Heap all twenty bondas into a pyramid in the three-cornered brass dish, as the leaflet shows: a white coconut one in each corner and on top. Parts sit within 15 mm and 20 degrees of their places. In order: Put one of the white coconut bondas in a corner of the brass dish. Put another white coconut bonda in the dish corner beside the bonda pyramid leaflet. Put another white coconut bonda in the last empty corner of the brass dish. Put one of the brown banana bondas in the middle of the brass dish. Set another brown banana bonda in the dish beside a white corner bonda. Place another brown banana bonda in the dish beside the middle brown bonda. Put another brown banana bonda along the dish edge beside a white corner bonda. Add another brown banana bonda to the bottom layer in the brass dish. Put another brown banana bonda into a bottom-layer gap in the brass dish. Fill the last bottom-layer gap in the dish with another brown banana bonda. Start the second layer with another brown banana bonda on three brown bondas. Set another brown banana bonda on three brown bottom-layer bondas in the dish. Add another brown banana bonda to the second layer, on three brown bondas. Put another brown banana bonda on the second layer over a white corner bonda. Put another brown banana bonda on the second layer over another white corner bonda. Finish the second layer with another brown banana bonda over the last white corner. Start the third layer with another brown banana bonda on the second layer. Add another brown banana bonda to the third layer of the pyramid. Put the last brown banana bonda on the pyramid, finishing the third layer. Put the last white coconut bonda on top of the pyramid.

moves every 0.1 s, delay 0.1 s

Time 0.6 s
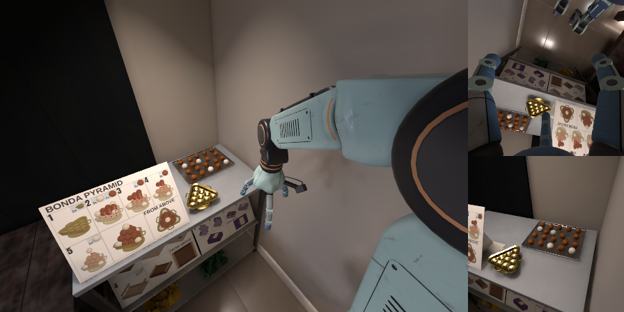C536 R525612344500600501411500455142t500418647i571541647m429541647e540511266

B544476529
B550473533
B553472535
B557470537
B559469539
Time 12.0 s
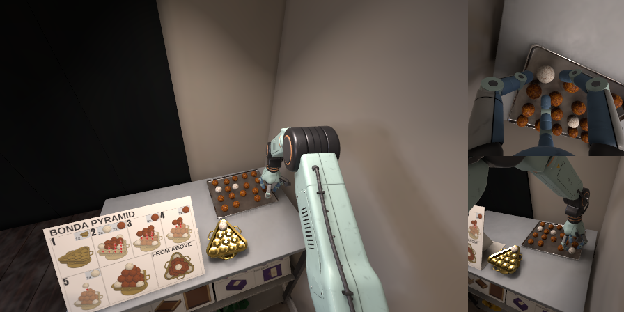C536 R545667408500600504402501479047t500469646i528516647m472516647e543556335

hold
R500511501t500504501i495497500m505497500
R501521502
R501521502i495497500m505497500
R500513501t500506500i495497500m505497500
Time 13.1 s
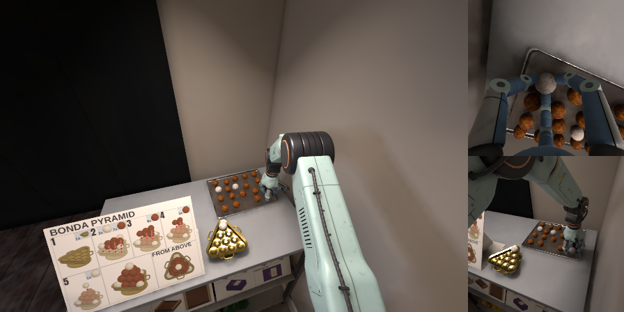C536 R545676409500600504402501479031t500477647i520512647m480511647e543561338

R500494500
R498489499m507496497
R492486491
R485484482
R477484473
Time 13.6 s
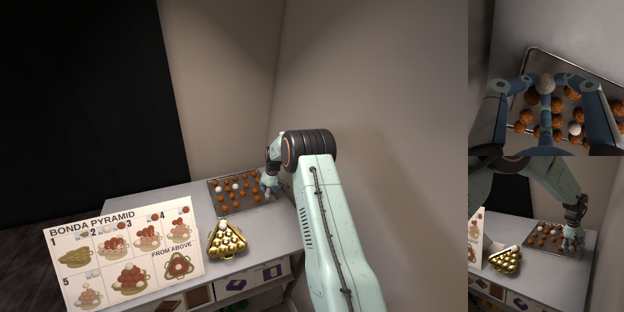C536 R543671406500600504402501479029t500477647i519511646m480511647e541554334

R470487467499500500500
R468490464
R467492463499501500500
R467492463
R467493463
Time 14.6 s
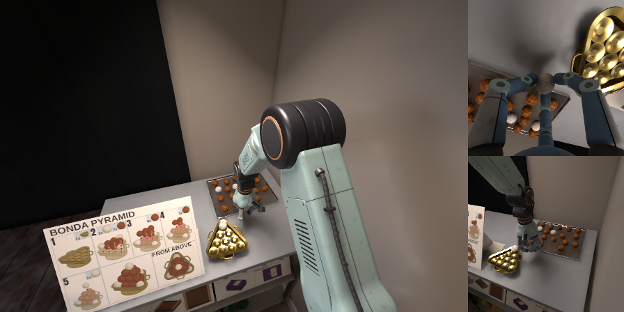C536 R507662366500600502402501481029t500477646i519511646m480511647e523532311

R467497462498500501500
R467499462
R467500464499501500500
R470502466
R474504470
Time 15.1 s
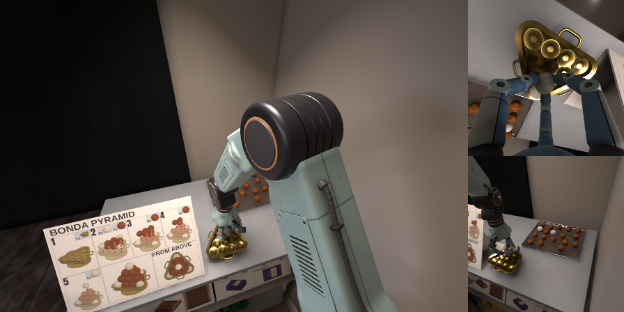C536 R488661346500600501402501482029t500477646i519511646m480511647e516528301

R480507478
R486511484
R493512492
R498510498
R500506500
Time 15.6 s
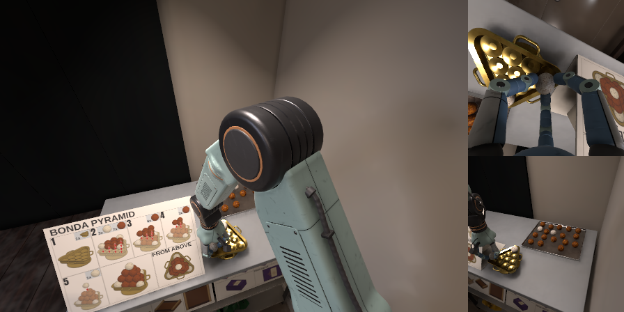C536 R480665336500600501402500482029t500477646i519511646m480511647e511530300

hold
hold
R500500500
Rt500504499i496498499m505497498
R500501499t500501499i499499499m502499499
R500502499t500499500i501501500m499501500
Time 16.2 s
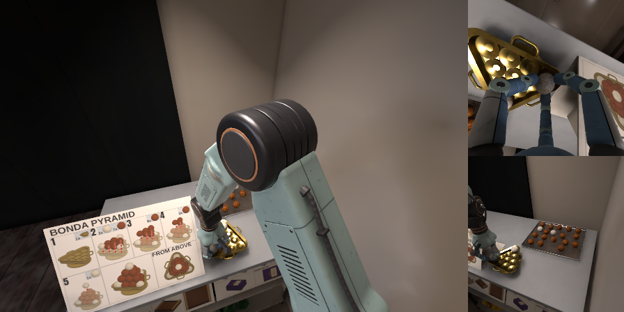C536 R480667336500600500402500482029t500477647i519511647m480511647e510531301

R500502499t500497500i503502500m497502500
R500499500t500495500i504502500m496503500
R500491500t500491500i507504500m493505500
R500483502t500494500m494504500
R502481511m496502500
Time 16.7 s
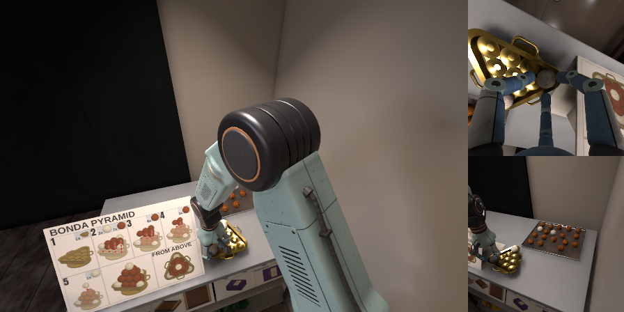C536 R480665336500600500402500482042t500470647i525514647m475514647e511530301

R506484523
R509489537500499500500
R511493548501499500500
R513497552501499500500
R513500554502499500500
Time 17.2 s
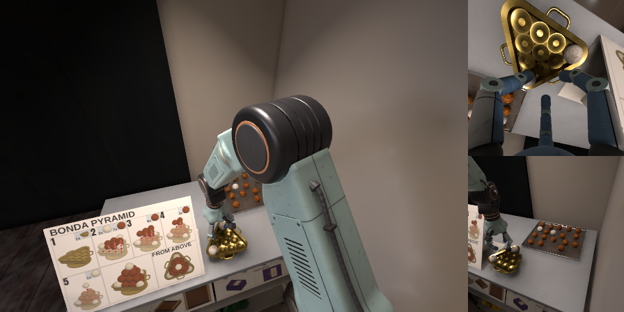C536 R484658354500600501402500481047t500468647i527516647m472515647e515530303

R513501554502499500500
R513502553502499500500
R513503554502498501500
R513504553503498501500
R513504553
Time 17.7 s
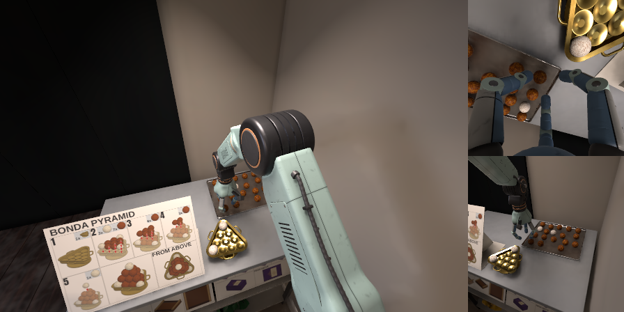C536 R493659387498600504403499478047t500469647i527516647m472515647e518543321

R513505553502499500500
R513507553502499500500
R512508552502499500500
R511510548502499500500
R510512544
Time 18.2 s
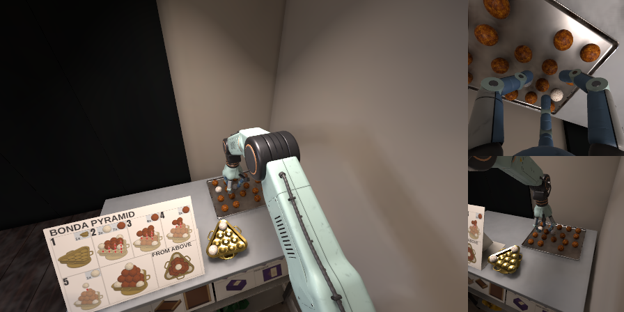C536 R500663415498600505403500476047t500469647i527516647m472515647e522564336

R507513532
R504513520
R501508509
R500502503
hold
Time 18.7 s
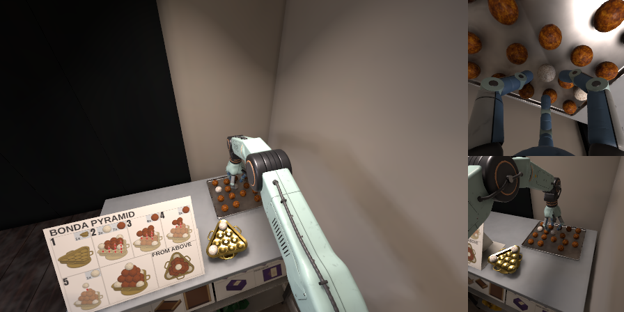C536 R502667425498600506403500475047t500469647i527516647m472515647e523577342

hold
R500511499t500505500i496498500m505498500
R500521498
R500520499t500505500i496498500m505498500
R500512500t500505500i496497500m505497500
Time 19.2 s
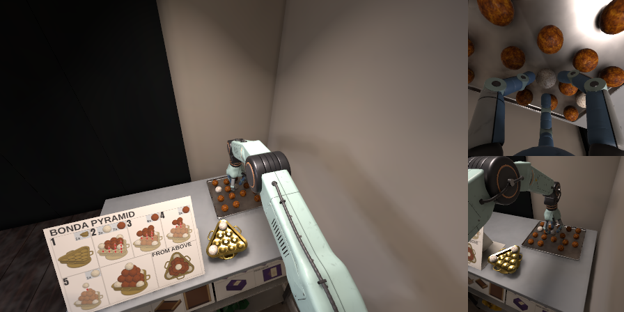C536 R502673425498600506403500476040t500473647i525514647m476514647e523579342

R500506500t500505500i496497500m505497500
Rt500505500i496497500m505497500
Rt500499500i499500500m502499500
Rt500503499i496498498m505497498
Rt500506497i492496496m508495496
R500499500t500505498i494497497m506496497
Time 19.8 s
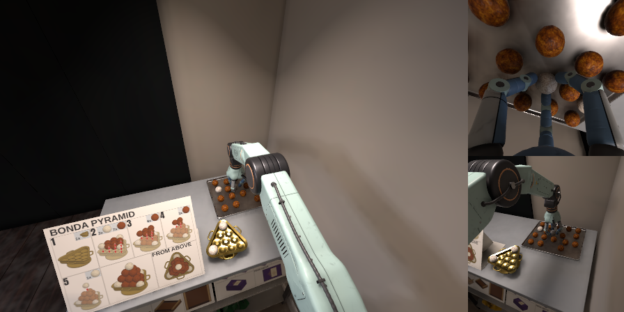C536 R502675425498600507403500476032t500476647i522512647m480512647e522581343

R500494500i496498499m505498498
R500488499t500503499
R501483491
R501479480i496497498m504497498
R502479467
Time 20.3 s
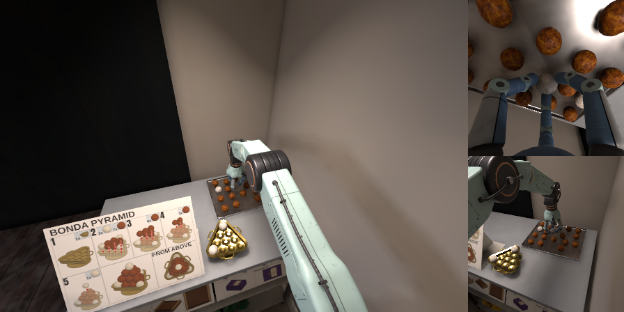C536 R503670422498600507403500476030t500477646i521512647m481512647e523571339

R503482456499501500500
R503486451498502500500t500504499
R503490451i495497498m505497497
R502493450498501499500t500505498i494497498m506496497
R502494450497502499500
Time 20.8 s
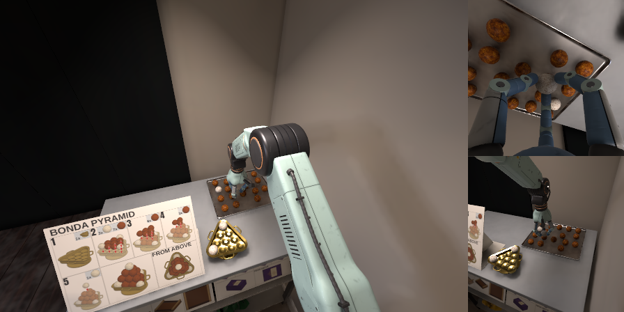C536 R504662400498600506403500477030t500477646i521512646m481511646e523550328

R503495449
R504496450497501500500
R503497449497502499500
R503499451498502499500
R503500450498501500500
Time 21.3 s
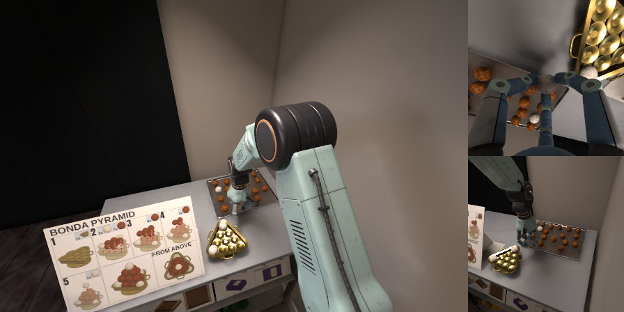C536 R505660372499600503402500481029t500478646i520512646m481511646e524535314

R503501452498501500500
R502503457498501499500
R502506462
R502509472
R501512479
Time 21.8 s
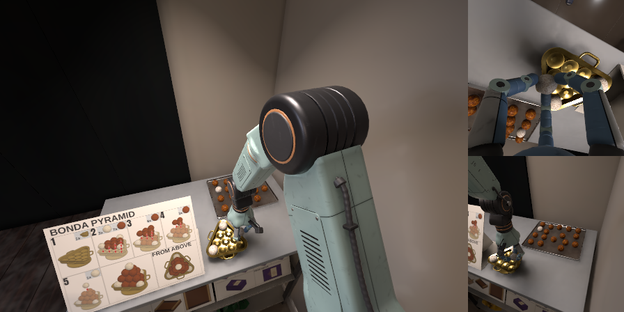C536 R506662346500600501402500482029t500478646i520512646m481511646e524526302

R500512490i495496498m505497498
R500511497499501500500
R500506500
hold
R500500500
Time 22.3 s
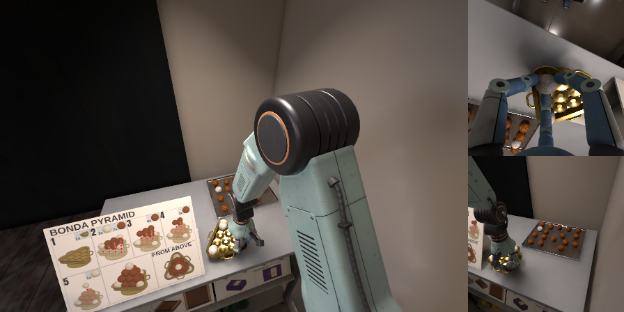C536 R506667342500600500401500483029t500478646i520511646m481511646e523528304

hold
Rt500503499i496497499m504498499
R500501500t500501500i499499500m501499500
R501502500t500499500i501501500m499501500
Rt500497500i503502500m497502500
R500498500t500495500i504502500m496503500
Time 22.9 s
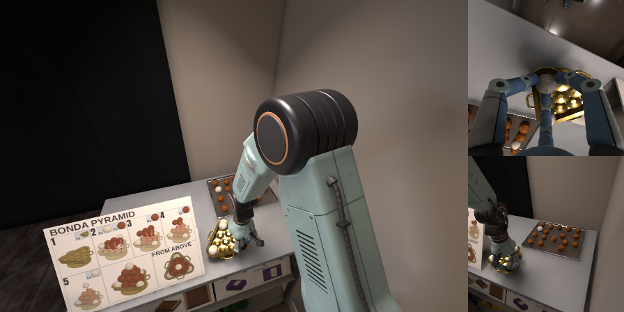C536 R507668342500600500401500483032t500476646i522512646m480512646e523528305

R500491500t500492500i506504500m493504500
R500483502i504503500
R497481509
R493482519500501500500
R488489532500504500500
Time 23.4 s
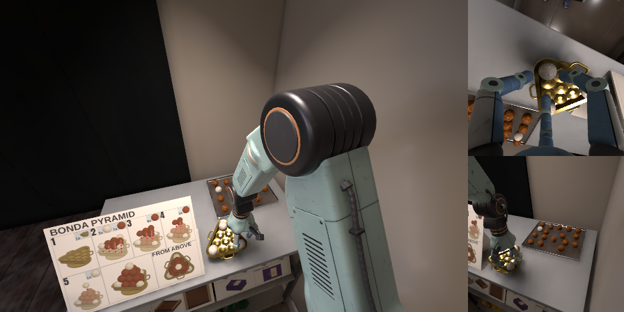C536 R506660345500600500401500483046t500469646i527516646m474515646e524525301

R483495543500506500500
R481501548500507500500
R481504550500508500500
R482506549501507500500
R482509548501507500500
